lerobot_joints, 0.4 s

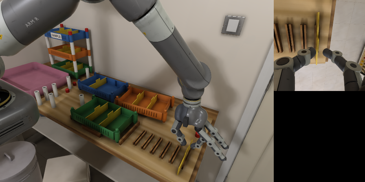R joints 55 51 10 87 -31 45 44, 468 -495 915, 0 -12 -99, 1 -99 12, 15, tips 0 -20 176, 30 124 157, 0 18 178, -30 124 157. Torso joints 856. Camera -60 -571 1422, 74 45 -50, 53 -85 3
{"j1.pos": 55.1, "j2.pos": 51.2, "j3.pos": 9.6, "j4.pos": 87.3, "j5.pos": -31.1, "j6.pos": 44.5, "j7.pos": 43.7, "grip.pos": 10, "thumb_x.pos": 0.0, "thumb_y.pos": -20.3, "thumb_z.pos": 176.1, "index_x.pos": 30.3, "index_y.pos": 124.2, "index_z.pos": 157.3, "middle_x.pos": 0.0, "middle_y.pos": 18.3, "middle_z.pos": 177.9, "ring_x.pos": -30.3, "ring_y.pos": 124.5, "ring_z.pos": 156.7, "t1.pos": 856.2}

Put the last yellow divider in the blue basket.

{"j1.pos": 54.6, "j2.pos": 53.3, "j3.pos": 8.9, "j4.pos": 86.8, "j5.pos": -30.9, "j6.pos": 42.5, "j7.pos": 44.8, "grip.pos": 10, "thumb_x.pos": 0.0, "thumb_y.pos": -20.8, "thumb_z.pos": 176.1, "index_x.pos": 30.3, "index_y.pos": 123.6, "index_z.pos": 158.0, "middle_x.pos": 0.0, "middle_y.pos": 18.4, "middle_z.pos": 177.8, "ring_x.pos": -30.3, "ring_y.pos": 124.5, "ring_z.pos": 156.6, "t1.pos": 856.2}
